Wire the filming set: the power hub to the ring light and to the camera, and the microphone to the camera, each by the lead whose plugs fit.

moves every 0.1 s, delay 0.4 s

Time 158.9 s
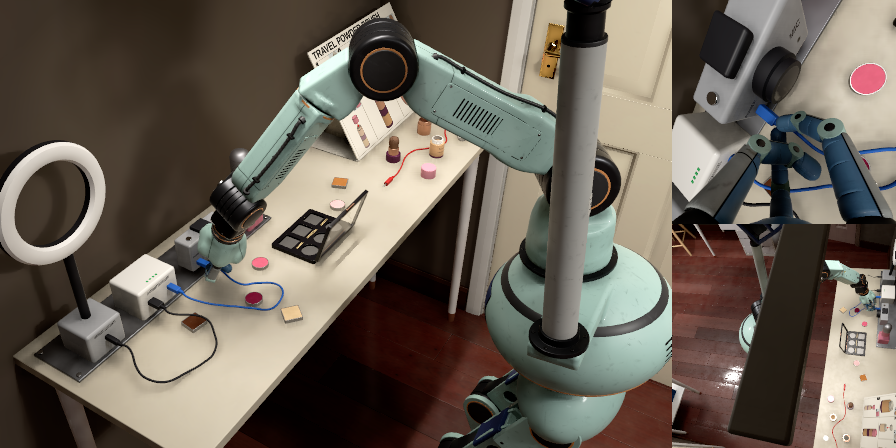C537 R434729510467588534578546457014t500528602i508494639m494496638e515612494

hold
hold
hold
hold
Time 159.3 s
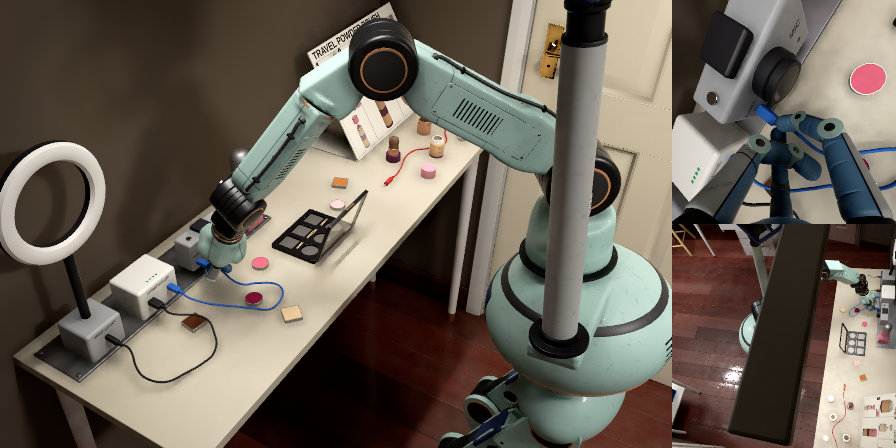C537 R434729510467588534578546457014t500528602i508494639m494496638e515612494

hold
hold
hold
hold
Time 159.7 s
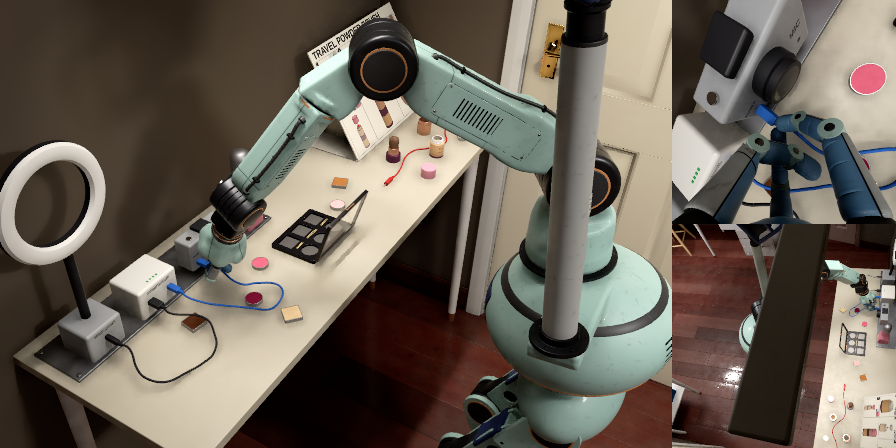C537 R434729510467588534578546457014t500528602i508494639m494496638e515612494

hold
hold
hold
hold
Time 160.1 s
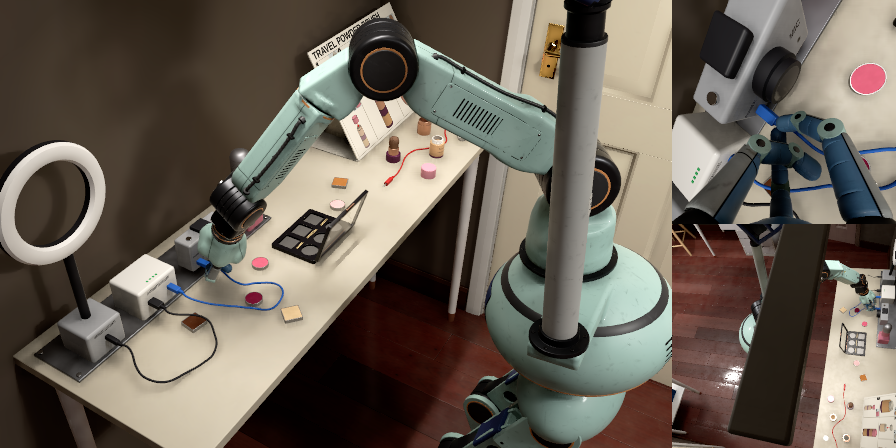C537 R434729510467588534578546457014t500528602i508494639m494496638e515612494

hold
hold
hold
hold
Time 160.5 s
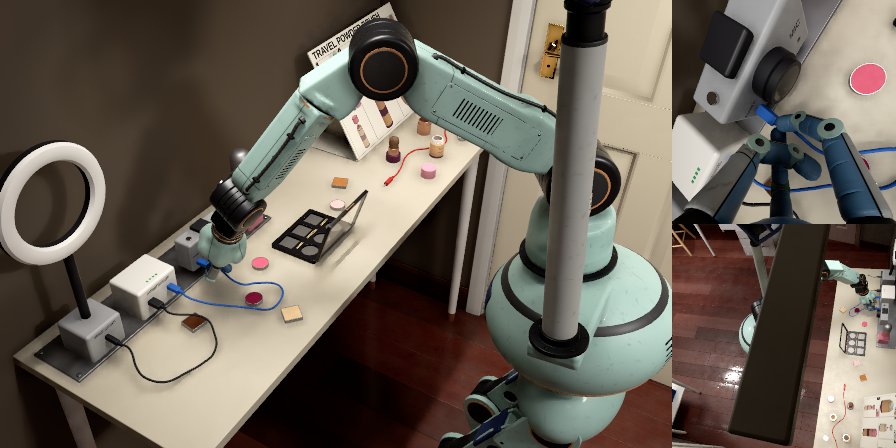C537 R434729510467588534578546457014t500528602i508494639m494496638e515612494

hold
hold
hold
hold
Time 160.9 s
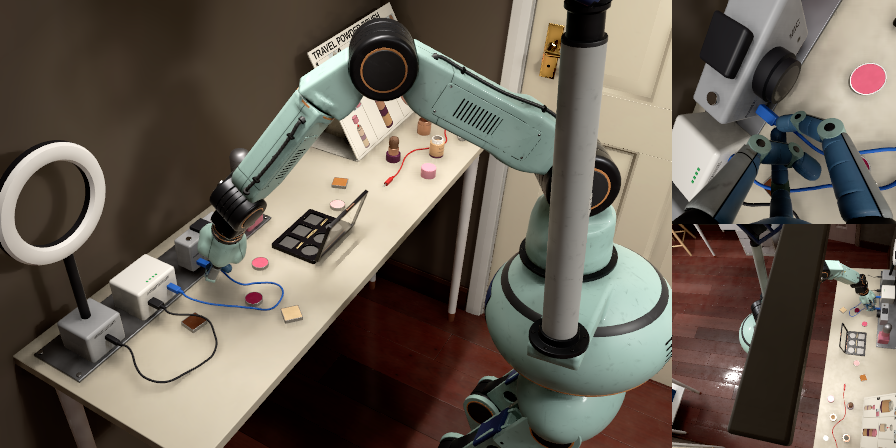C537 R434729510467588534578546457014t500528602i508494639m494496638e515612494

hold
hold
Ri489501494m509500495
Ri510505502m489506504
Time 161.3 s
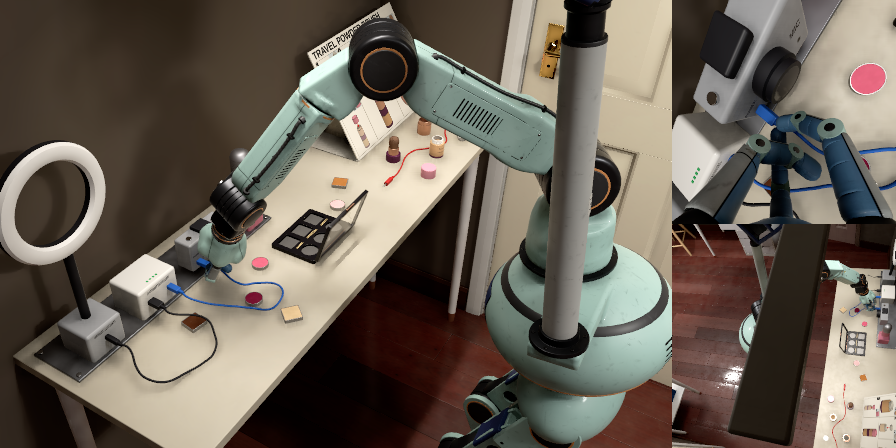C537 R434729510467588534578546457014t500528602i508494639m494496638e515612494

Ri508505500m489506503
Rt500500498i508504500m489505503
Ri509509505m489509505
Ri503508506m496508505
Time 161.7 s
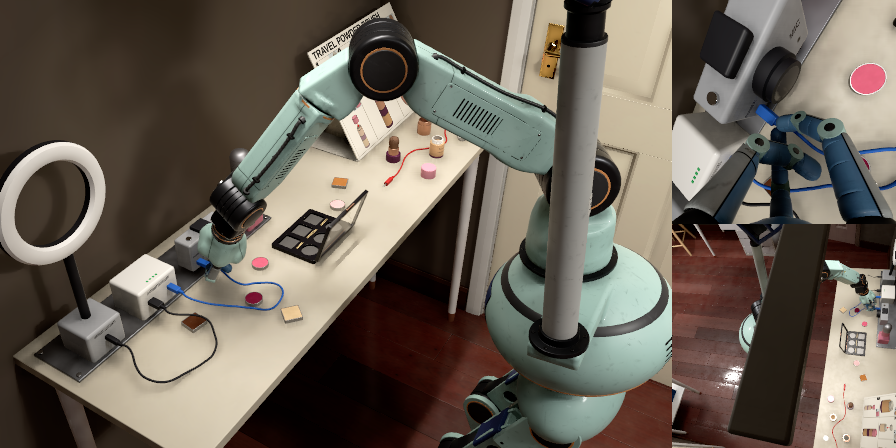C537 R434729510467588534578546457014t500528602i509495639m493497639e515612494

Ri499507505m500506504
Ri498504503
Rt500500501i498503502m503501501
Rm502500500
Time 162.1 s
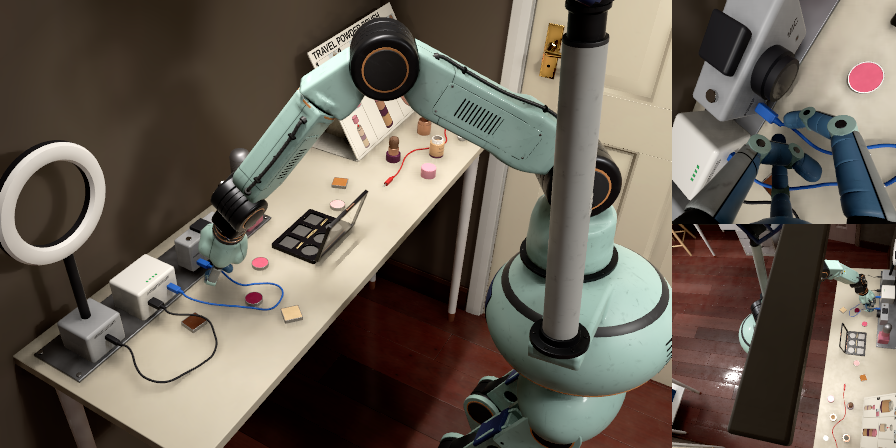C537 R435729510467588534578546457029t500528600i519503642m481505644e515611494

Rt500500502
hold
hold
hold
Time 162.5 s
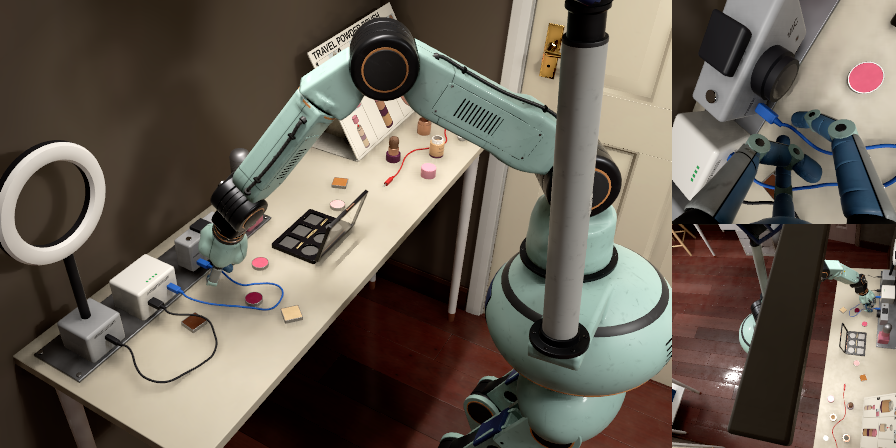C537 R435729510467588534578546457029t500528601i517509646m482510647e515611494

hold
hold
hold
hold
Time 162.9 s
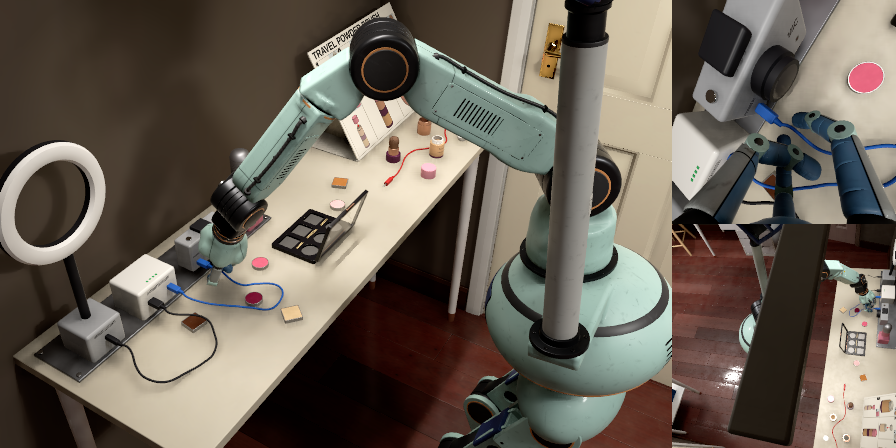C537 R435729510467588534578546457029t500528602i517510647m483509647e515611494

hold
R502495499
R504490497500499500500
R508486497500498500500
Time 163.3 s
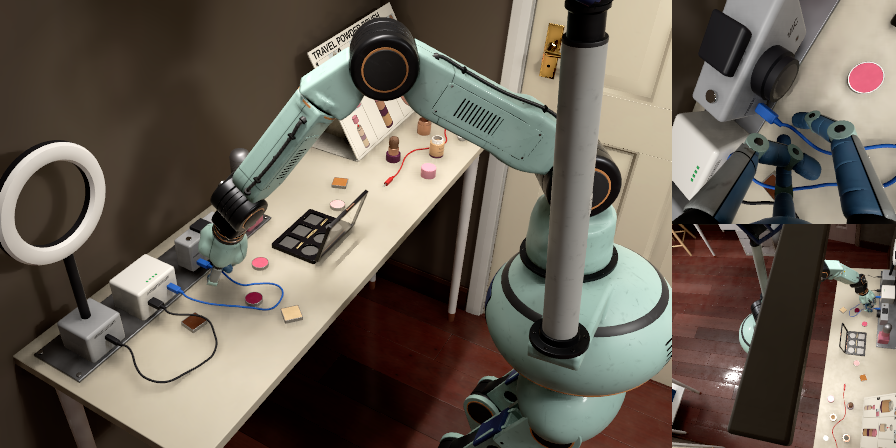C537 R435729510467588534578546457029t500528603i517510647m483509647e515611494

R511485500500497499500
R516486507500494499500
R522489516500490499500
R528492525500487498500
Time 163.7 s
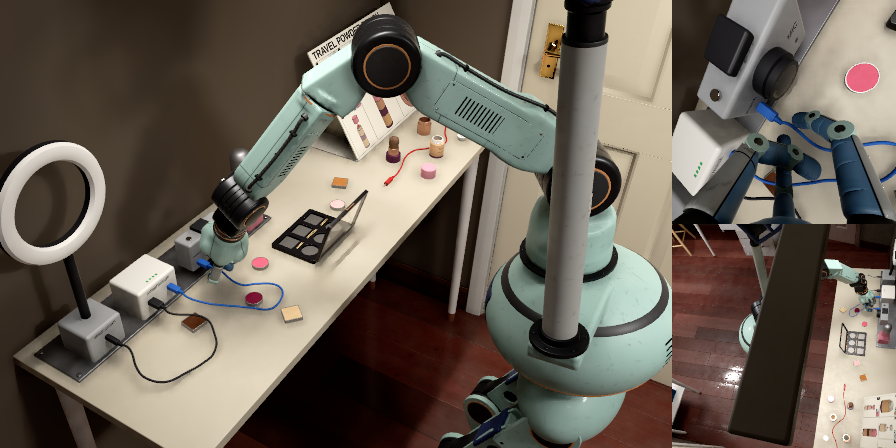C537 R436726509466588534578546458029t500528602i517510647m483509647e517608494

R531496532500484498500
R532499537499483499500
R534500539498484499500
R535501539497485499500
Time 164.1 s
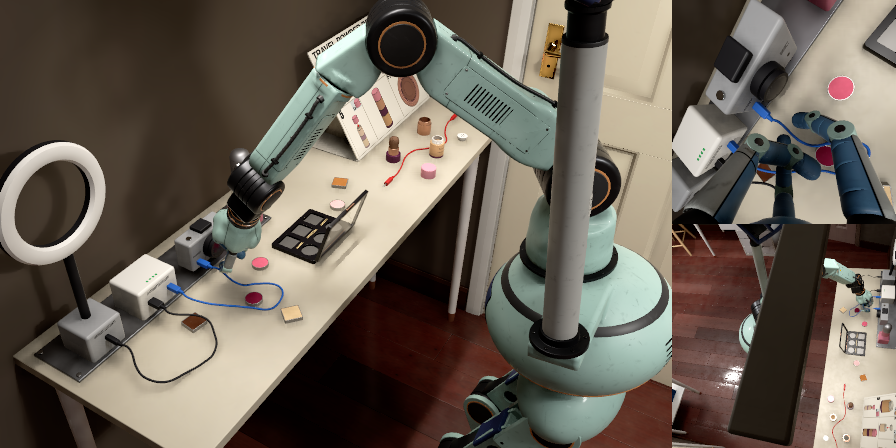C537 R444721514464588530583545467029t500528602i517510647m483509647e524599499

R536501540497485499500
R536501541497485500500
R536502540496486501500
R535502539496487501500
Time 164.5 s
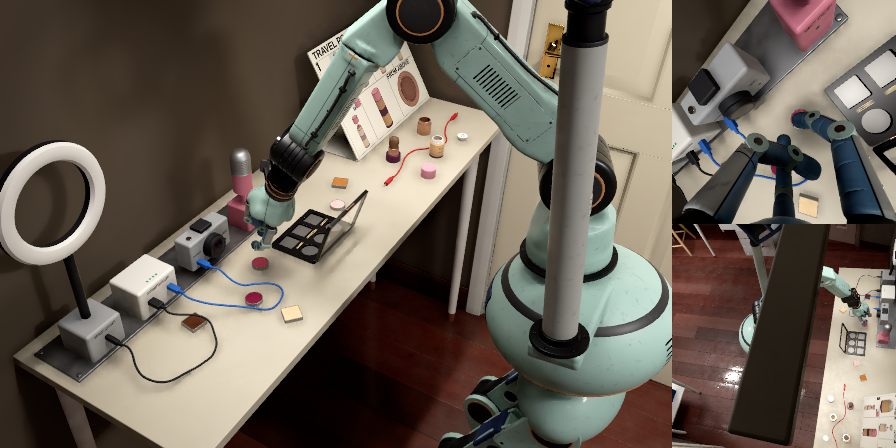C537 R459720532459589518589544490029t500528602i517510647m483509647e533592511

R534501539496488501500
R535501540496487502500
R534501541496487502500
R533501541496487502500
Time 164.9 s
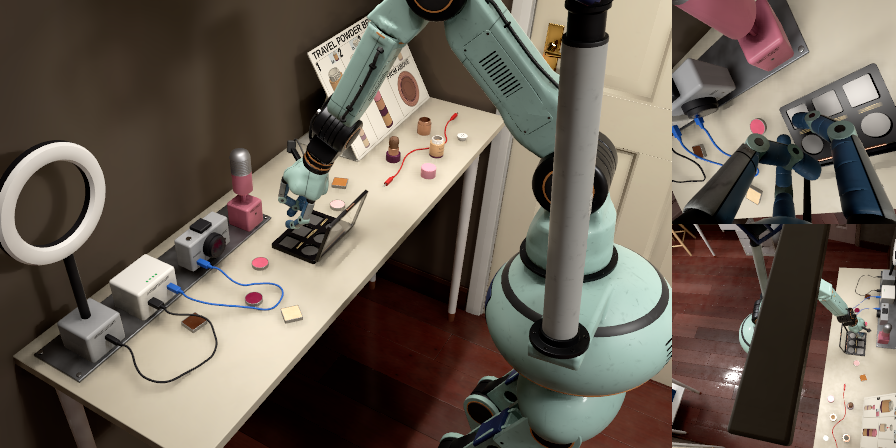C537 R473721548455589506589544505029t500528602i517510647m483509647e541590525

R534501541497486502500
R534502540498485503500
R534501540498484503500
R533501541498483502500
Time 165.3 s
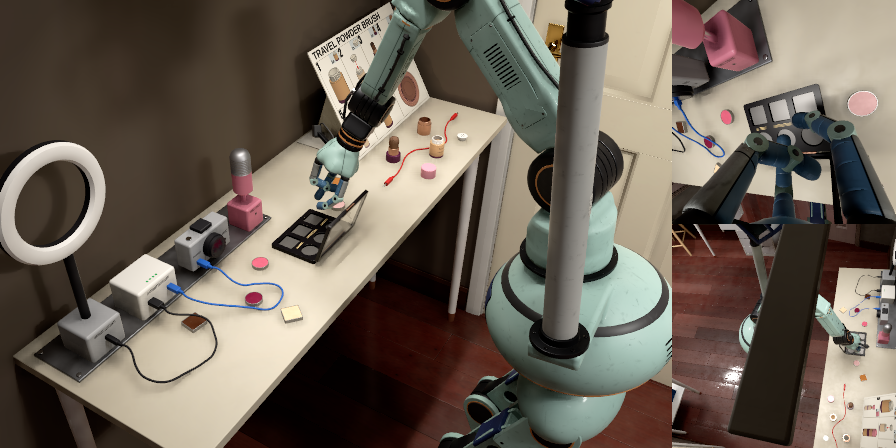C537 R487721565453588492586547520029t500528603i517510647m483509647e549593538

R532501540499483502500
R532501539500482501500
R532501538501481500500
R531502538501481499500
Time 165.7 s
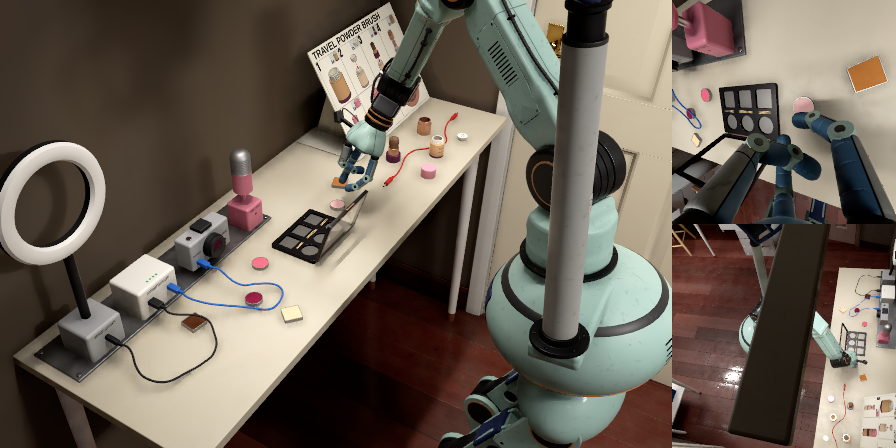C537 R502721583453586478577552538029t500528602i517510647m483509646e556599552

R528503536501481499500
R524507531501483498500
R520511524501486497500
R513515515501490498500
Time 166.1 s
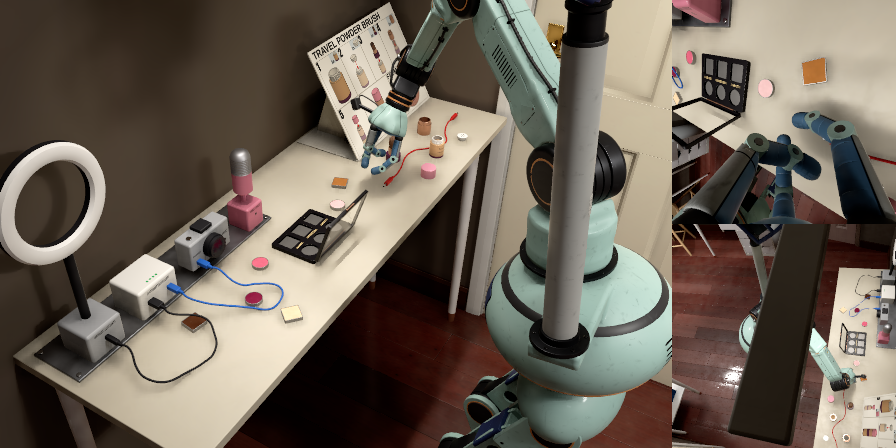C537 R516721600460585466563552558029t500528603i517510647m483509646e562609564

R506517508501494499500
R502516502501497499500
R500513499
R499507499501499500500
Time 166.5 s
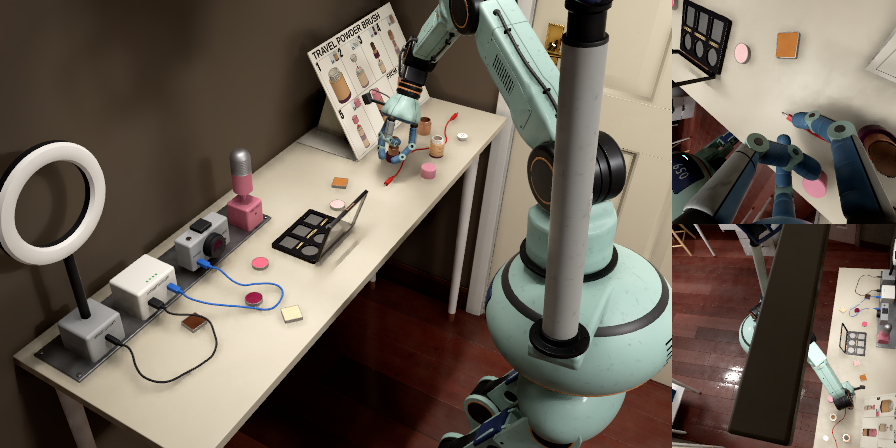C537 R526725612472587459549550572029t500528602i517510647m483509646e564621571

hold
R500501500
hold
R500500500
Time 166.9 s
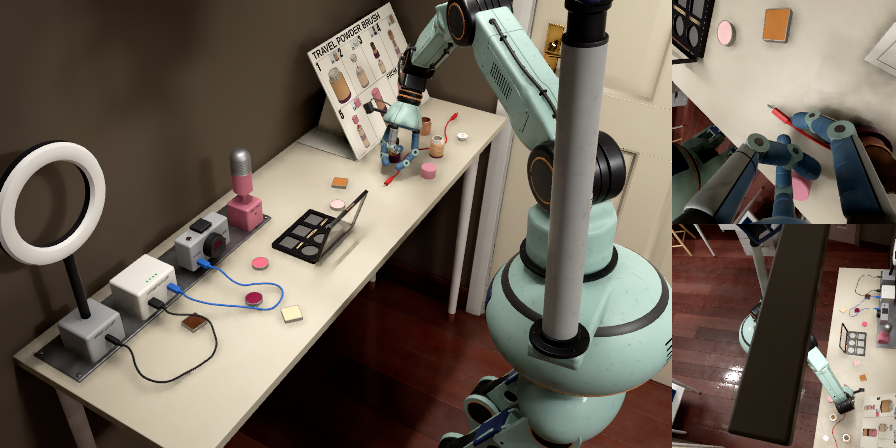C537 R527731613475587458546549574029t500528603i517510647m483509646e564625573

hold
hold
hold
hold
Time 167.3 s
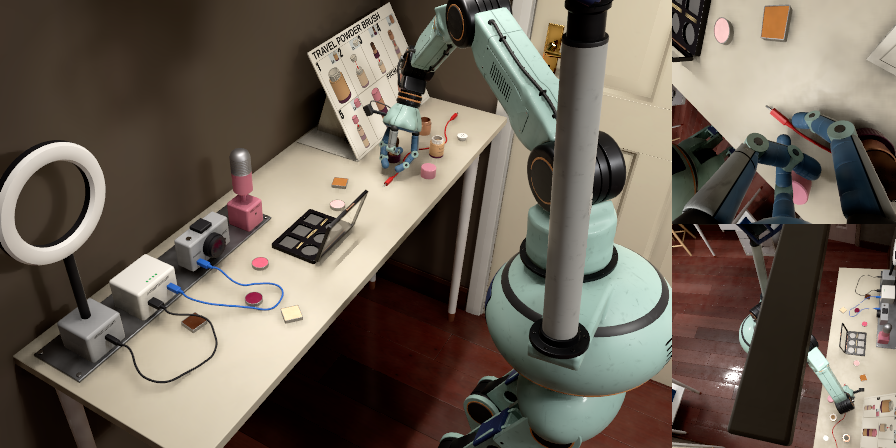C537 R527732613475587458545549575029t500528602i517510647m483509646e564625573

hold
hold
R499506498
R498512496
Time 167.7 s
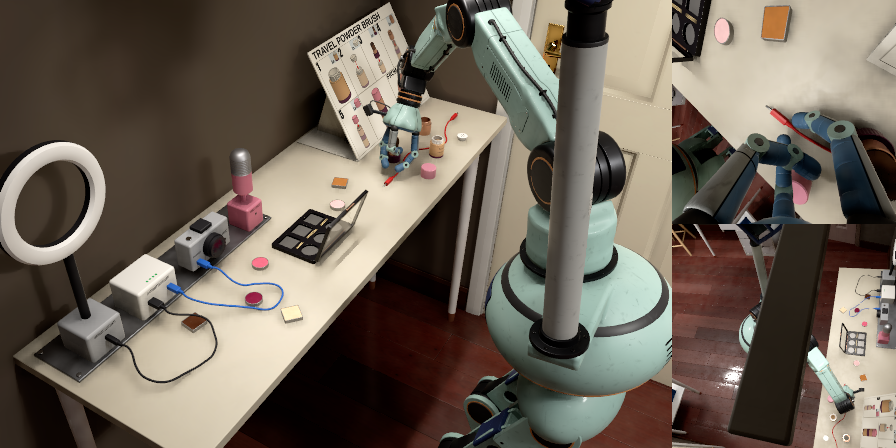C537 R527731613475587459545549575029t500528602i517510647m483509646e564624573

R500512494
R503508494
R503506495
R502506498
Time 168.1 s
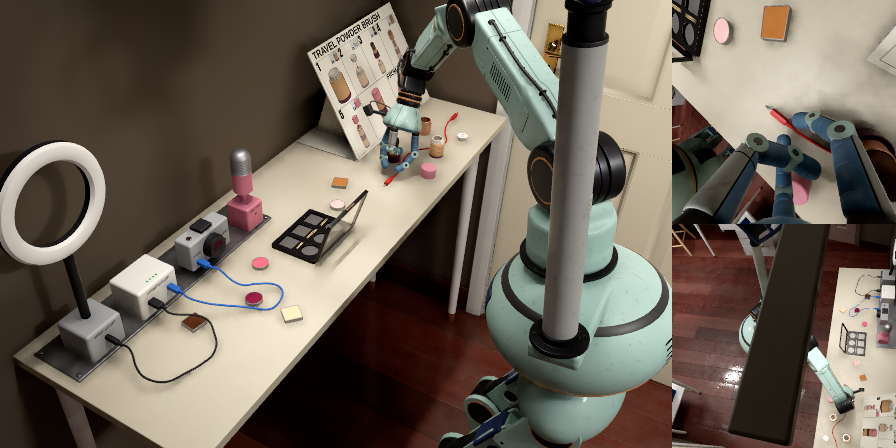C537 R527733612475587459545549575029t500528603i517510647m483509646e563626573

hold
Ri500502501m500502501
R500503499i500505501m499504502
Ri500507502m499506503
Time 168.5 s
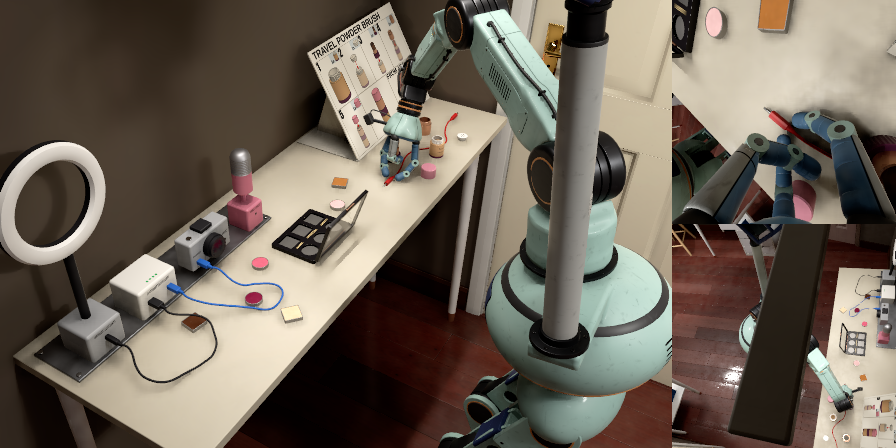C537 R528737610475587459545549575028t500528602i517509646m484509646e563626573

Ri499509502m499508503
Ri499510502m498509503
Ri499511502m497510503
hold
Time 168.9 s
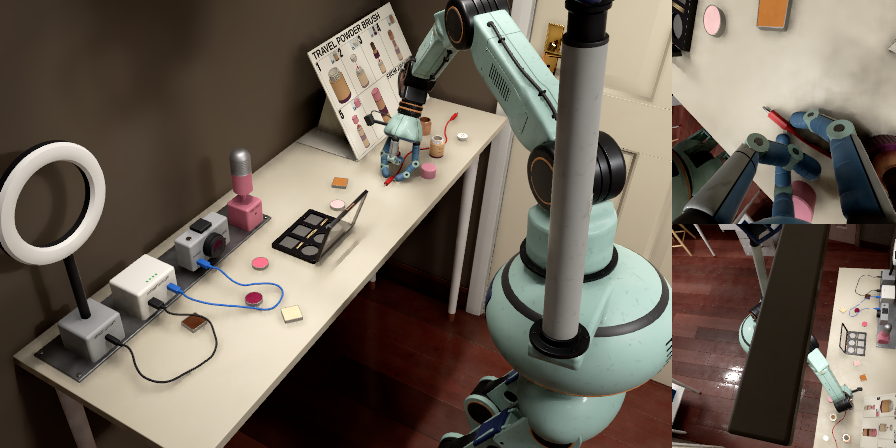C537 R528737610474587459545548575027t500528603i517508646m484508646e563626573

hold
hold
R500505500
hold
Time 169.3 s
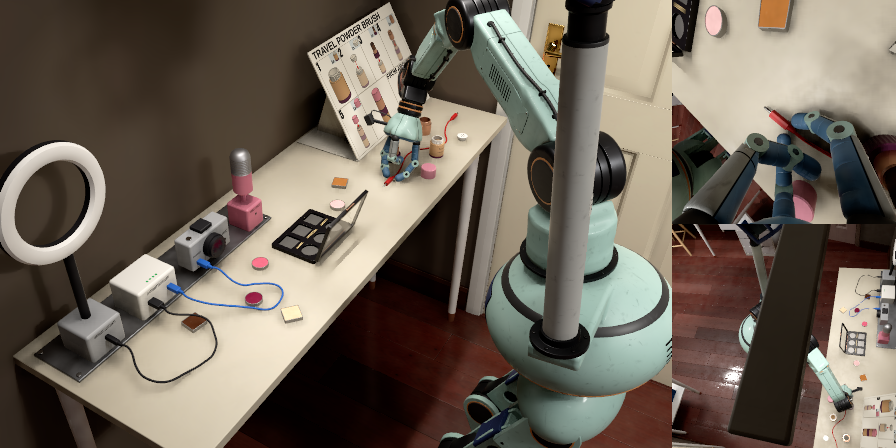C537 R528736610475587459545549575027t500528602i515510647m484509647e563626573

hold
hold
hold
Ri500498500m501499500
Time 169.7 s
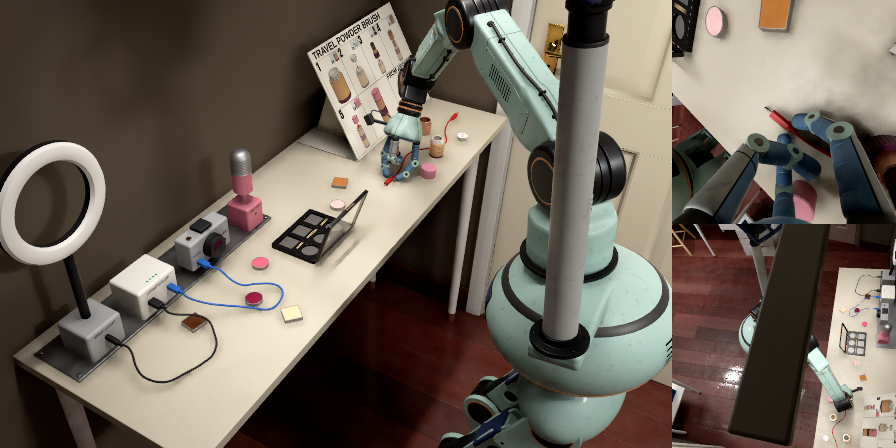C537 R528736610474587459545549575028t500528602i515510647m484509647e563626573

Ri486490493m515491492
hold
hold
hold
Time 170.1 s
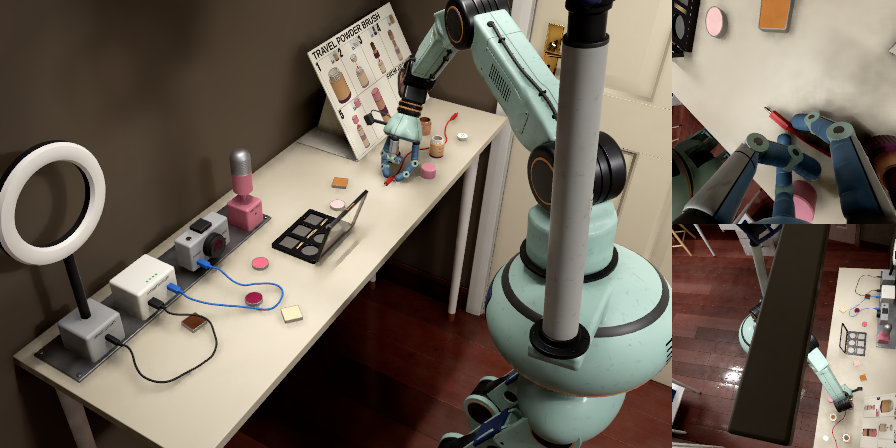C537 R528736610475587459545548575027t500528602i515510647m484509647e563626573

Ri493498496m509498496
Rt500500498i492497496m510497495
Ri491496495m510496494
Ri490497495m511496494
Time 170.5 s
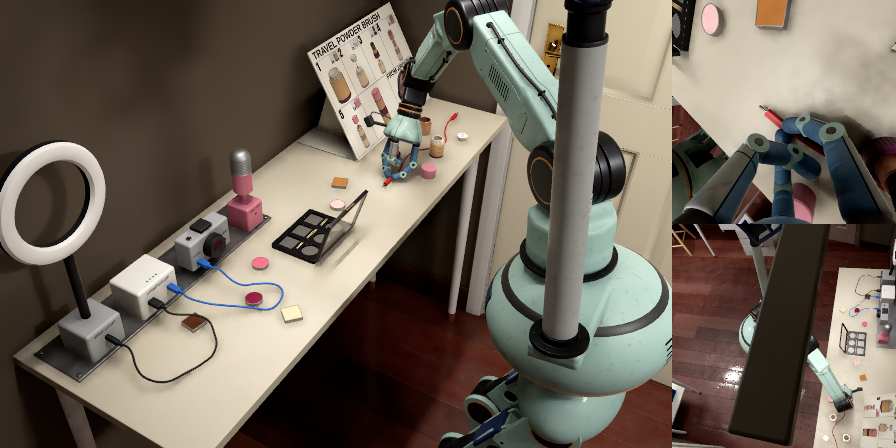C537 R528738610475587459545549575013t500528603i507502643m492502643e563626573

hold
hold
hold
hold
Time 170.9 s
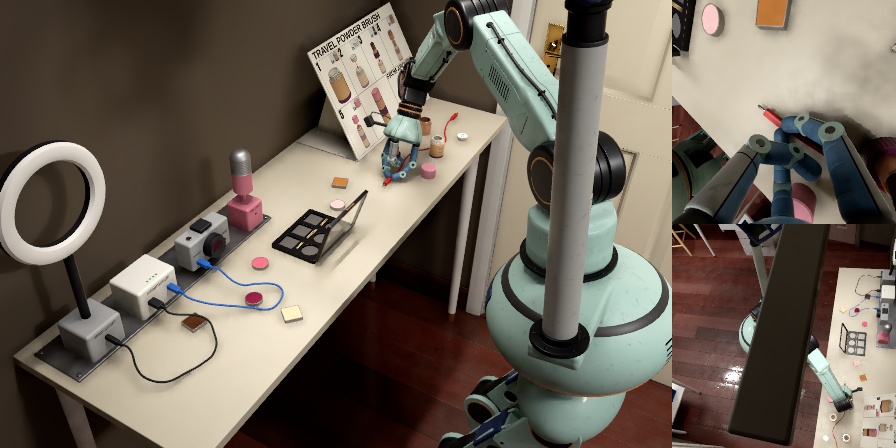C537 R528738610475587459545549575013t500528601i507500643m493500642e563626573

hold
Rt500500502i486497491m513497491
Rt500500499i484496489m516496489
hold
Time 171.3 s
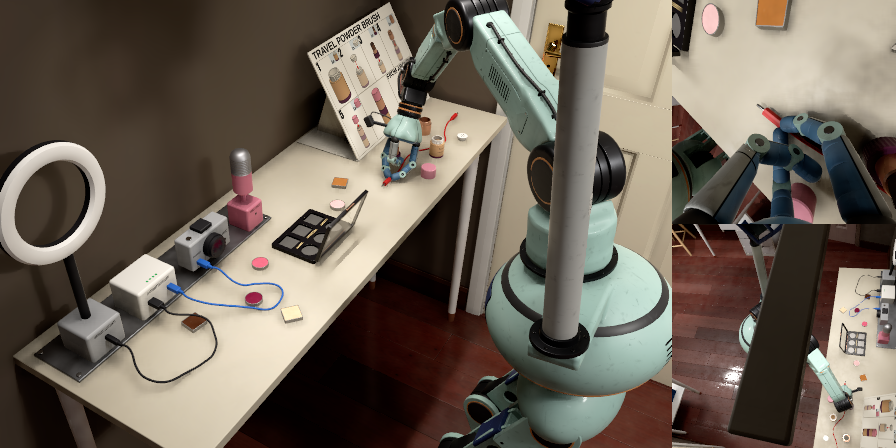C537 R528738610475587459545549575013t500528601i508499643m493499643e563626573

Ri485497490m516497490
Ri485498491
Rt500500501
hold
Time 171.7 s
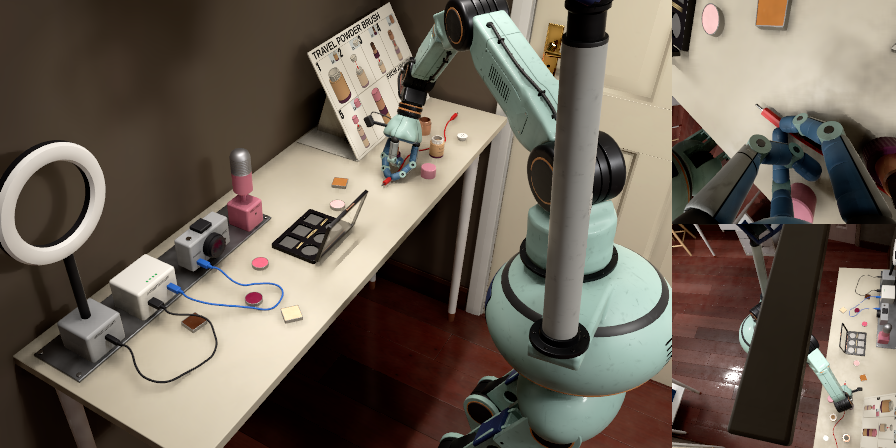C537 R528738610475587459545549575013t500528600i507498642m493498642e563626573

hold
hold
hold
hold
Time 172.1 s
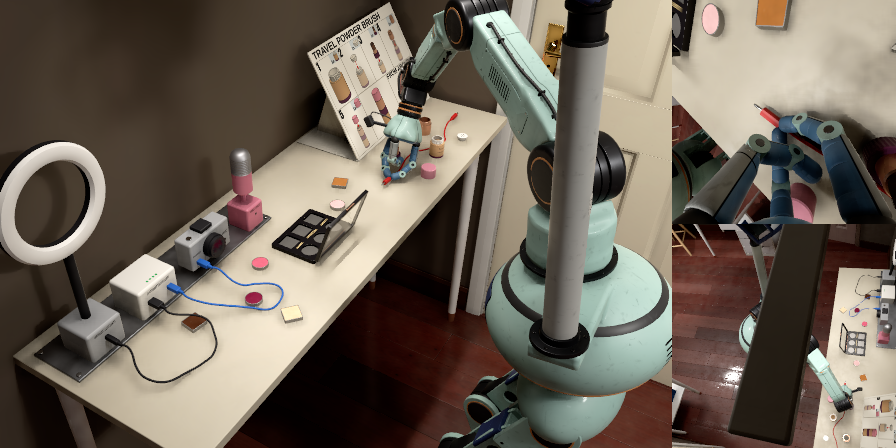C537 R528738610475587459545549575013t500528600i507498642m493498642e563626573

hold
hold
hold
R500495500
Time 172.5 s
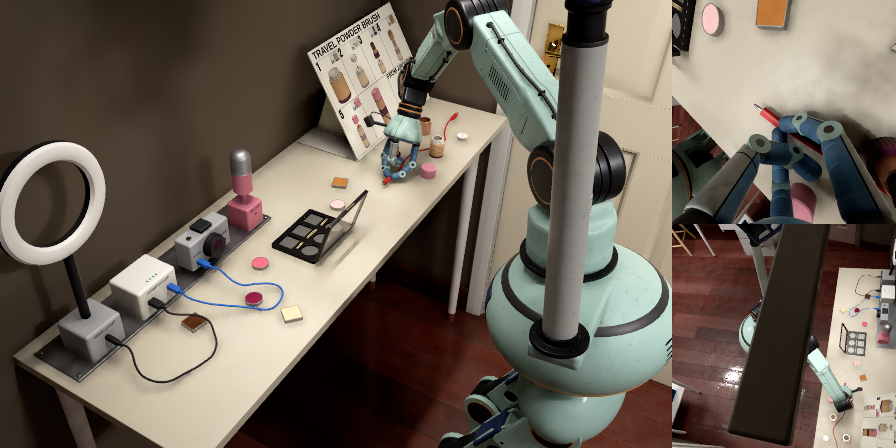C537 R528738610475587459545549575013t500528601i507498642m493498642e563626573

R499490499
R498486497500502501500
R496484494500505502500
R492483489500510503500
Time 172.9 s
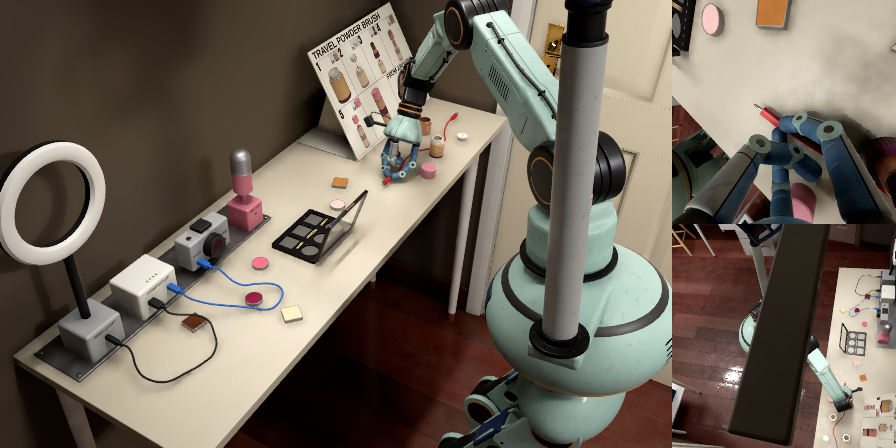C537 R528738610475587458545549575013t500528601i507498642m493498642e563626573

R487483484500514504500
R483485478500519504500
R479487473500524504500
R475489470501526503500
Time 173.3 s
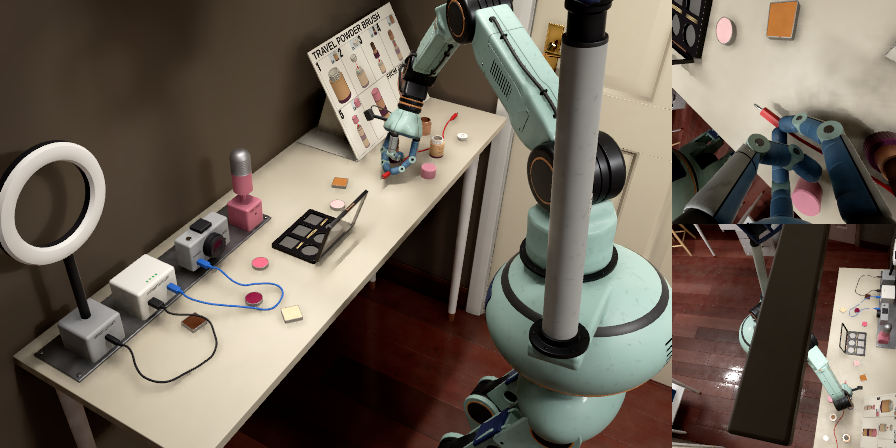C537 R526731608471587460549549572013t500528601i507498642m493498642e564618570

R471491469502526501500
R467493470504525500500
R464494471504524498500
R463496471505523497500
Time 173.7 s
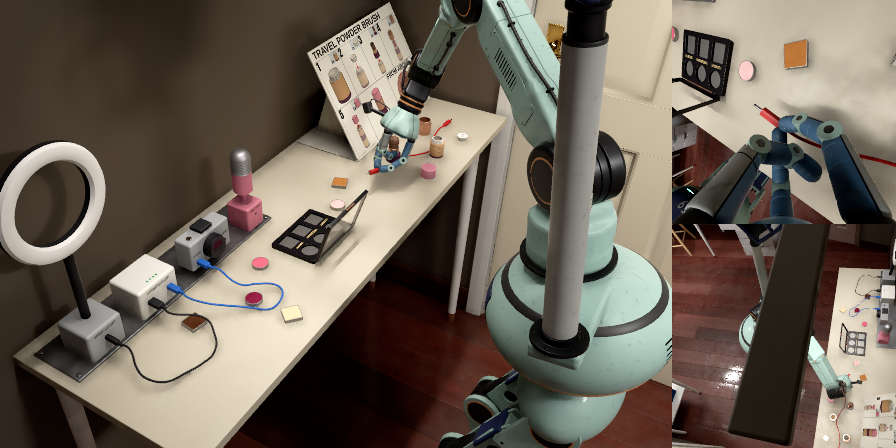C537 R516724596453585475568553551013t500528601i507498642m493498642e563604560

R462497471505522496500
R463497470505521495500
R463497469505520495500
R465497466504520495500
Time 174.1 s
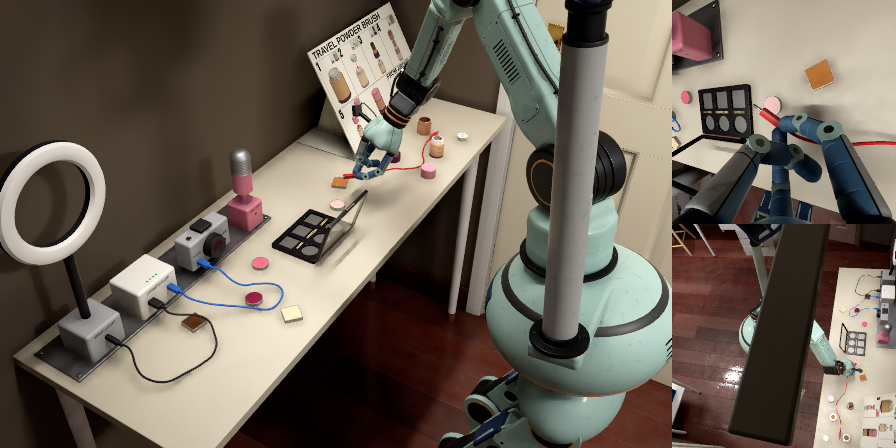C537 R503722586450586495582550529013t500528601i507498642m493498642e555594546

R467496464503520495500
R470496463501520495500
R470496463500521495500
R472498465499520495500
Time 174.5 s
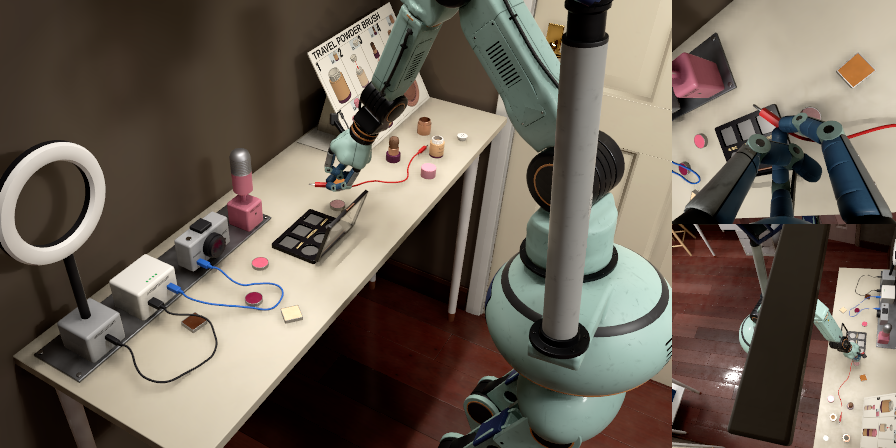C537 R487721572458589516591542505013t500528601i507498642m493498642e545591531

R475502470498518495500
R480506478497515496500
R485511486497511498500
R489514495498507499500
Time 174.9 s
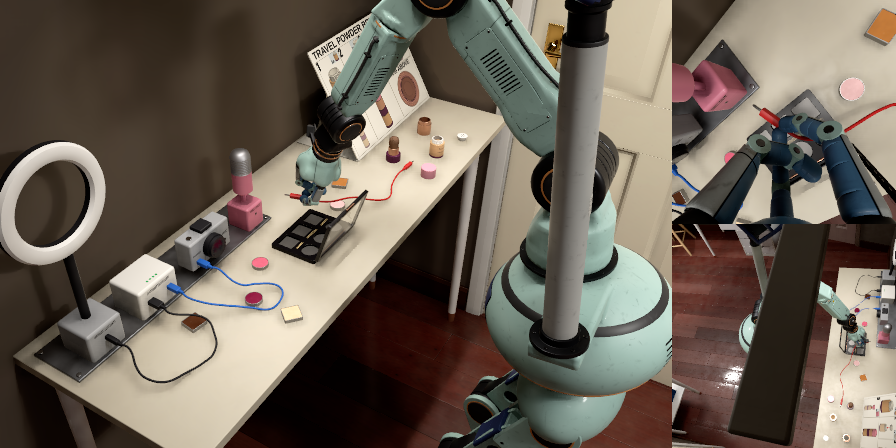C537 R475720556471592528591535477013t500528601i507498642m493498642e537591518

R492516500
R496515503500501500500
R498511503
R499506502
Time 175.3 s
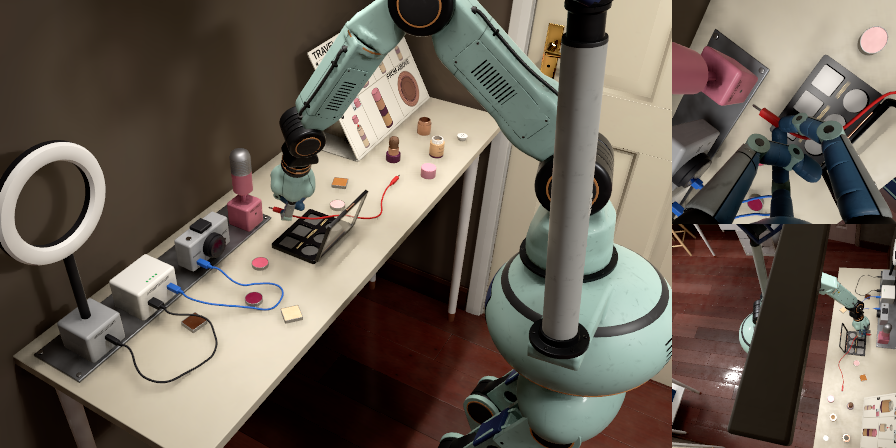C537 R467723548482594529585530457013t500528601i507498642m493498642e529597515

hold
hold
hold
R494498503
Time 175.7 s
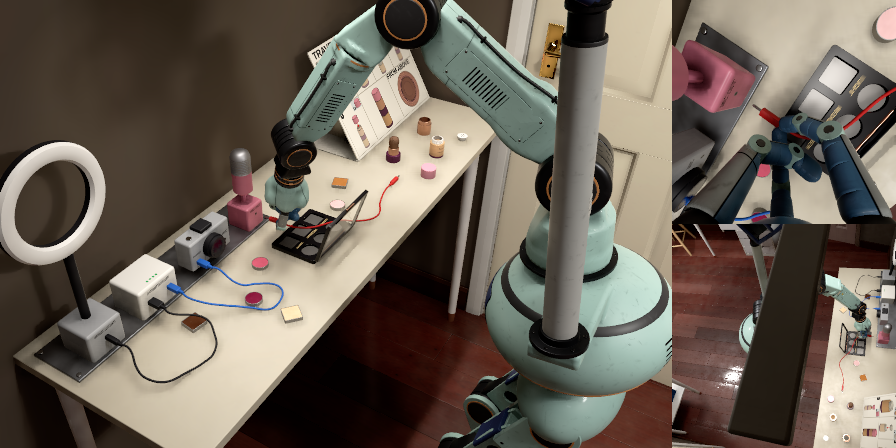C537 R465729549483594529585529456013t500528601i507498642m493498642e526601516

R488496506
R489497507
R492499505
R495500503
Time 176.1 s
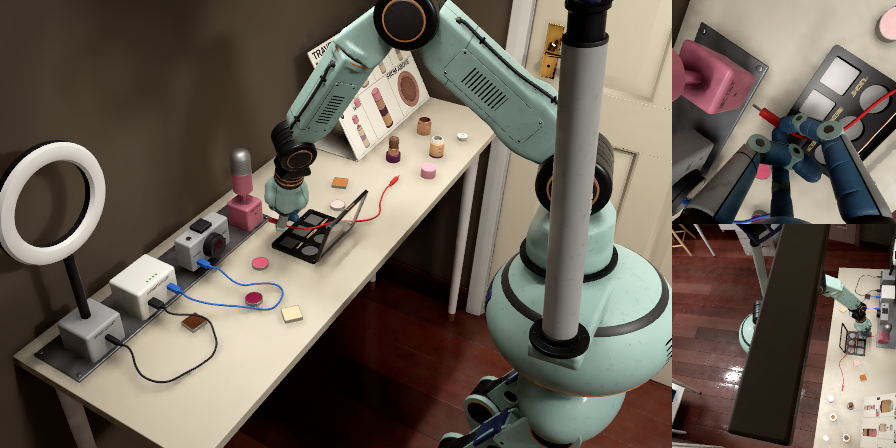C537 R464729549483594529585529456013t500528601i507498642m493498642e526601516

R497500502
R497500502
R497500502
R497500502
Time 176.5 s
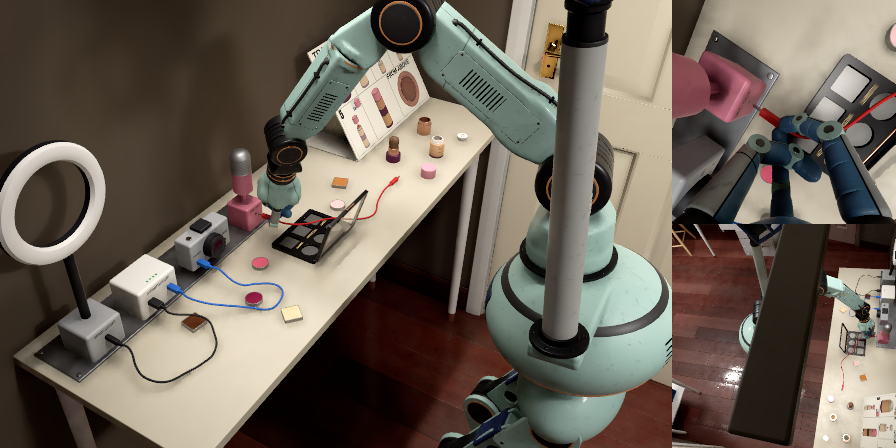C537 R461728551483594529585529456013t500528601i507498642m493498642e525603517

R496500502
R495500503
R494500504
hold
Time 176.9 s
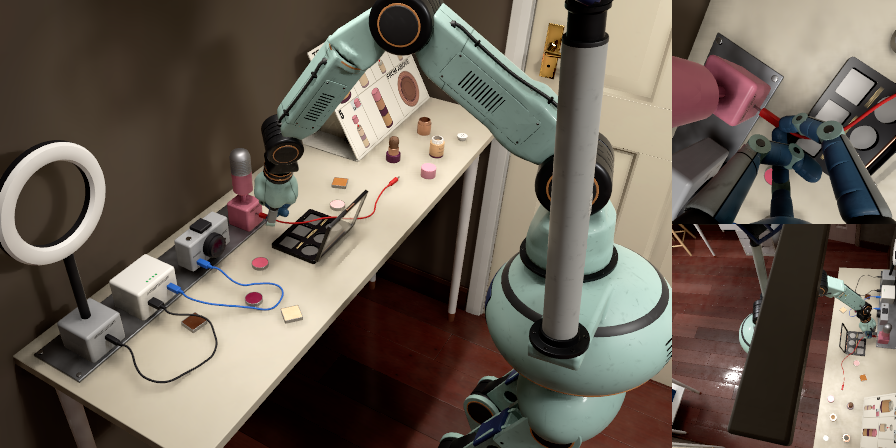C537 R460728552483594529585529456013t500528601i507498642m493498642e525604518

hold
hold
hold
hold
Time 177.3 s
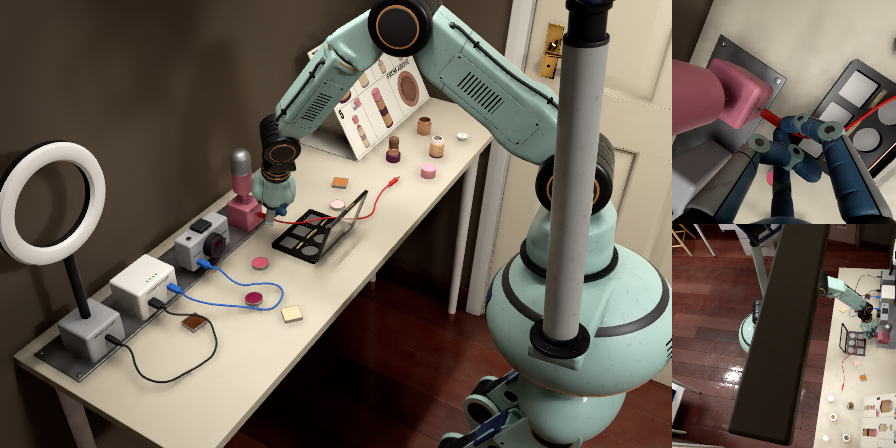C537 R458728553483594529585529456012t500528601i508500642m494500642e524605518

hold
hold
hold
hold
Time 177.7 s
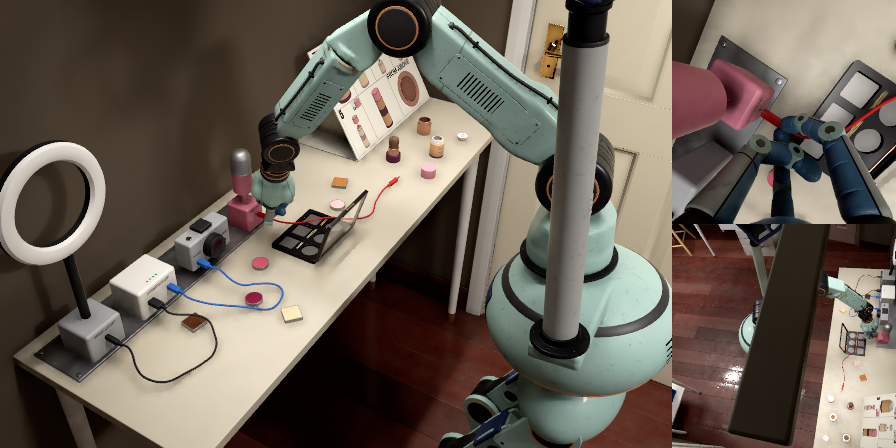C537 R458728553483594529585529456012t500528601i508500642m494500642e524605518

hold
hold
hold
hold
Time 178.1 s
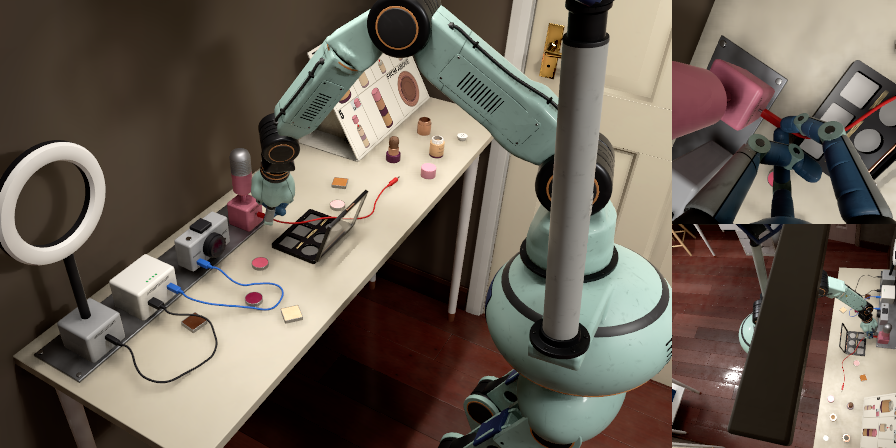C537 R458728553483594529585529456012t500528601i508500642m494500642e524605518

R495499502
R492499503
R491499505
R490499506
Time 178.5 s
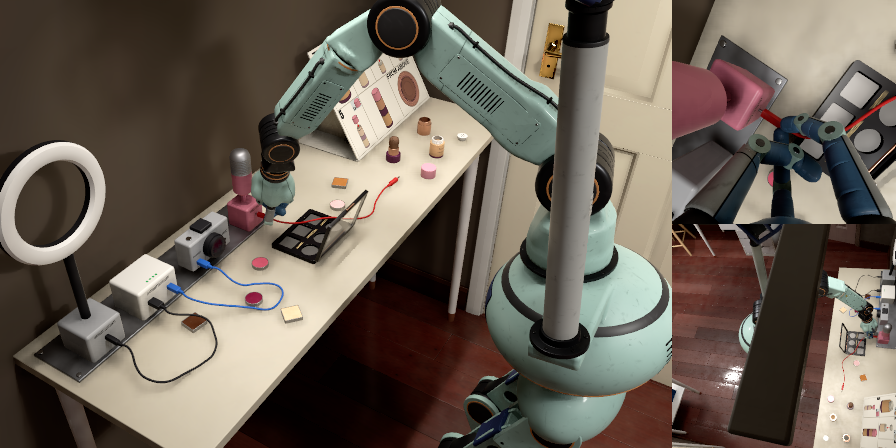C537 R458728553483594529585529456012t500528601i508500642m494500642e524605518

R489498506500500501500
R489498506i485490489m515490488
R492499506t500500501
Rt500500502i485490489m516489488
